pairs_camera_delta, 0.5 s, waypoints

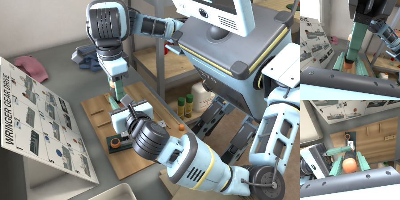R -100 -26 700, 4 77 63, -47 -54 70, 41. L -96 -4 714, -47 -49 73, 88 -33 35, 31. Base. Camera 1466, -4 -77 -64

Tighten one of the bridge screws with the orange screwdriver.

R: grip=-40 | L: position x=+0 y=+0 z=+0 grip=+13 | base forward=+0 left=+0 turn_left=+0.0
